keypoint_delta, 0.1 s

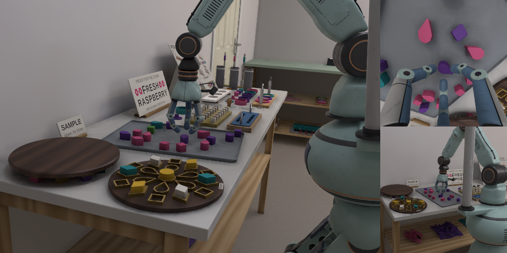R 2 312 1086, 1 100 0, -15 0 -99, 32, tips 0 -24 146, 21 12 147, -21 12 147. Base. Camera 365, 1 27 96, 100 -5 0

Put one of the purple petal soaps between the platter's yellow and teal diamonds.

R499506499t500501500i500500500m500500500 B500500500
